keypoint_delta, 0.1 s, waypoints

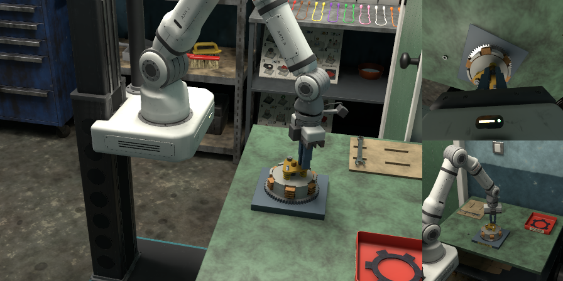R 248 781 1278, 0 100 0, 27 0 -96, 12. Base. Camera 890, 0 49 87, 100 -1 0

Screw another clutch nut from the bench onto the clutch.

R500500501504500488497500511 B499500500
